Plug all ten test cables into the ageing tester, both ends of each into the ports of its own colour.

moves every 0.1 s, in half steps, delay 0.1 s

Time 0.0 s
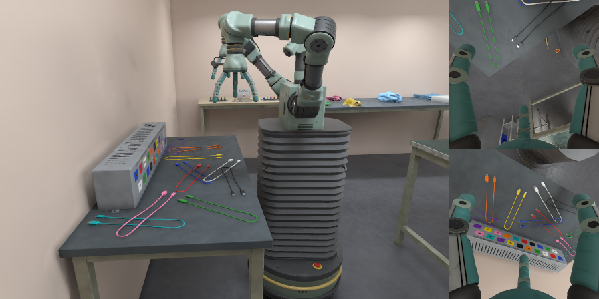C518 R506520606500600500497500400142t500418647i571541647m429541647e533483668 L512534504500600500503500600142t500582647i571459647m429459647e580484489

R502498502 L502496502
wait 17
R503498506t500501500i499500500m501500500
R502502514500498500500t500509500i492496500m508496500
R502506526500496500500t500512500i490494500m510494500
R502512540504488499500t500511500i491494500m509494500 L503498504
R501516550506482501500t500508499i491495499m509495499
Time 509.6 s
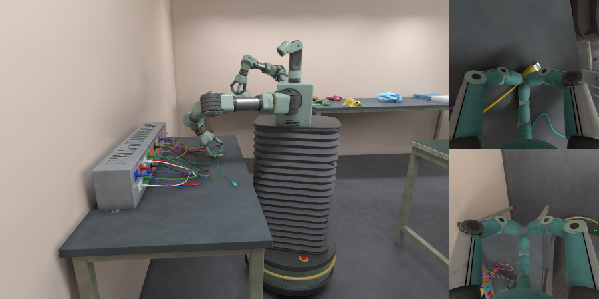C518 R520558747468593521577538449013t500486632i512507632m487508633e599524765 L490623607553584507583446511006t500510633i510494633m491495632e489546545

L500504498t500495500i501499500m504502501
L500504498t500500499m504502501
Lt500501499m504502500
L500506498m505502500
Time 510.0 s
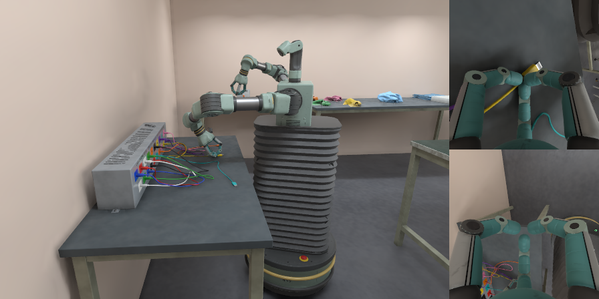C518 R520558747468592521577538449013t500486632i512507632m487508633e599524765 L490624607553584507584446511003t500509633i510494633m493497633e489546545

Li500499500m505502500
Lm505501500
Lt500496498i496501498m505501497
L504500497i495501498m505501496
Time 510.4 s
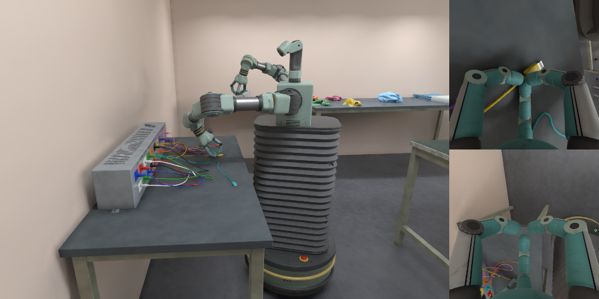C518 R520558747468593521577538449013t500486632i512507632m487508633e599524765 L490624607553584507584446511002t500511633i510496632m495499633e489546545

L504498497m505501496
L504496497e497492508
L502494498e497492508
hold
L502492500t500496497i496502497m506503495
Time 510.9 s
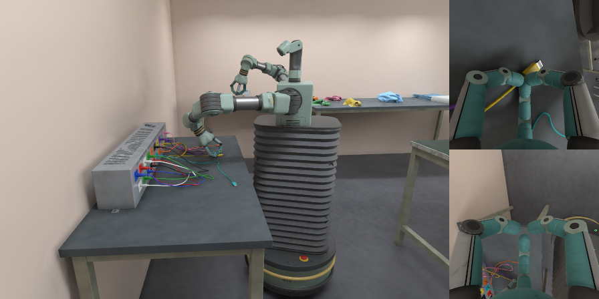C518 R520558747468593521577538449013t500486632i512507632m487508633e599523765 L490623607553584507584446511001t500510633i509495632m495498633e489545545

L504492497t500495497i495503497m507503495
L502488498i494503496m508504494
L502482498t500494496m509504494
L502474498i493504495m509505493
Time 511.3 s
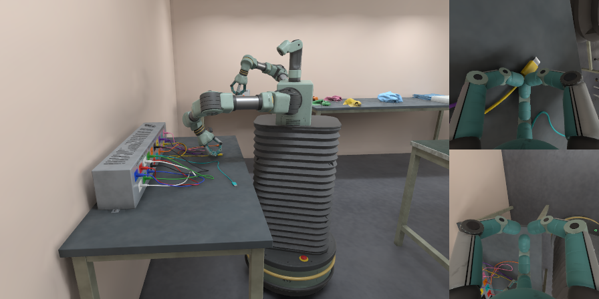C518 R520558747468593521577538449013t500486632i512507632m487508633e599523765 L490622607553584507584446511000t500510633i508495632m495498633e489544545

L502466498t500493495i492504495m510505492
L502464498t500492495i492505494m511505491
L502468500i491505494m512506491
L502476500t500491494i490506493m512506490
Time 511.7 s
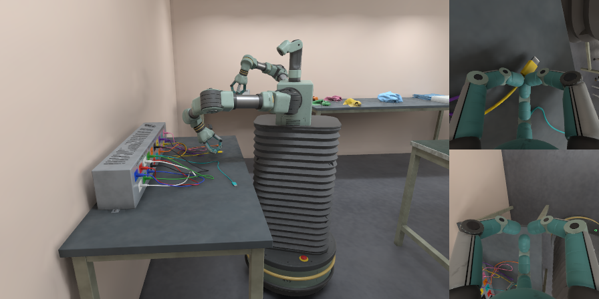C518 R520558747468593521577538449013t500486632i512507632m487508633e599523765 L490618607553584507584446511000t500510633i508495632m495498633e489542544

L502484498t500491493i489506492m513507489
Lt500490493i489507491m514507488
Lt500490492i488507490m515508487
Lt500490493i488507490
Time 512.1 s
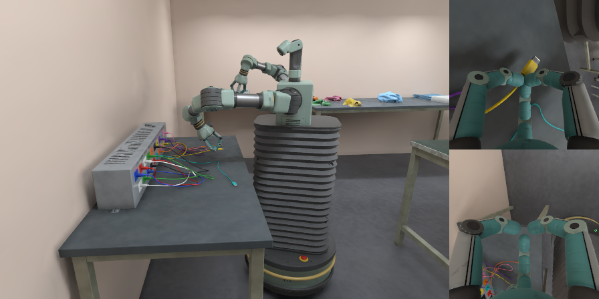C518 R520558747468593521577538449013t500486632i512507632m487508633e599523765 L490615607553584507584446512000t500508632i508496632m495499633e489540544

Lt500490492i487507489m516508486
Lt500489492i486507489m517508486
Li486507488m518508484
Lt500488491i485508488m518509484
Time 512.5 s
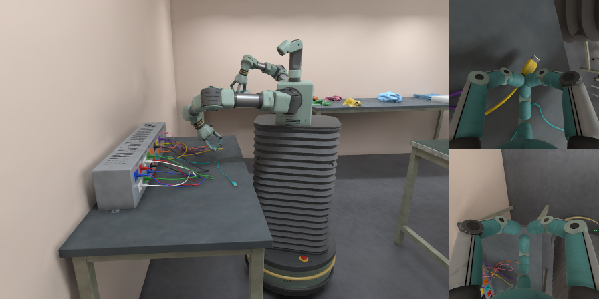C518 R520558747468593521577538449013t500486632i512507632m487508633e599523765 L490615607553584507583446511000t500508632i507496631m495499633e489540544

Li485508487m519509483
Lt500487490i484508486
Li484509486m520510482
Lt500486489i483509485m521510481
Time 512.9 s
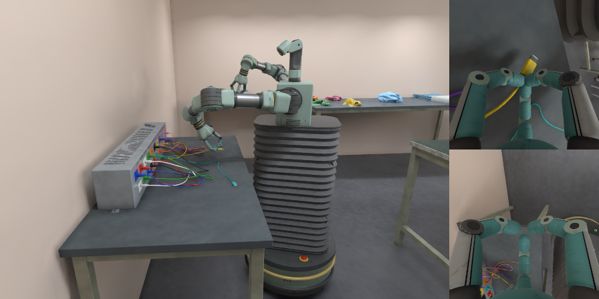C518 R520558747468593521577538449013t500486632i512507632m487508633e599523765 L490615607553584507583446511000t500508632i507496632m495499633e489540544

Li483509484m521510480
Lt500485488i482510483m522511479
L502502500i481510482m523511478
L502510500t500484487
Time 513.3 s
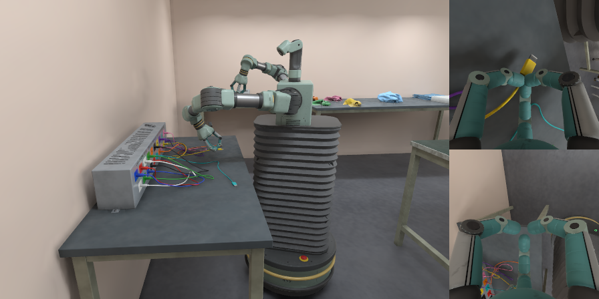C518 R520558747468593521577538449013t500486632i512507632m487508633e599523765 L490615607553584507583446511000t500508632i507497632m495499633e489540544

L502512498i480511481m524512477
Lt500484486i480511480m524512476
Lt500483486m525512475
Lt500482485i479512479m525513474
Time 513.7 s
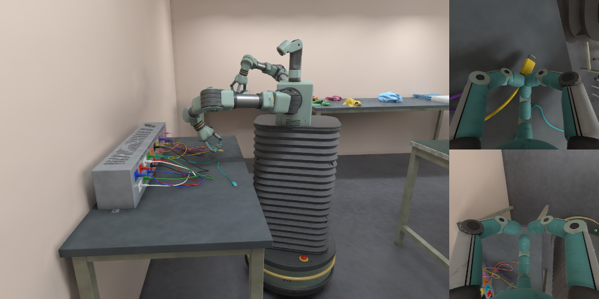C518 R520558747468593521577538449013t500486632i512507632m487508633e599523765 L490617607553584507583446511000t500507633i507497632m495499633e489541544

Li478512478m526513473
Lt500485487i481510481m522511477
Lt500492493i488506490m514506488
L499494492t500504499i502498499m497496498
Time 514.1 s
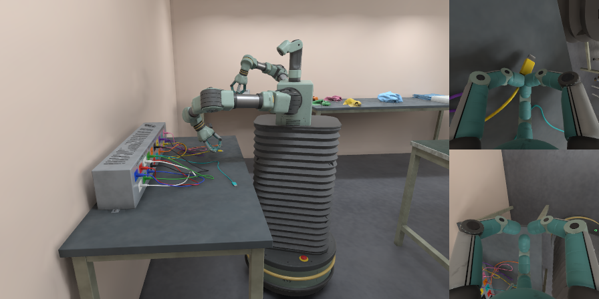C518 R520558747468593521577538449013t500486632i512507632m487508633e599523765 L490617607553584507584446511000t500507633i507497632m495499633e489541544

L494488483t500507500i506496501m493494499
L491486479i507496501m492493499
hold
Li502499500m497498500
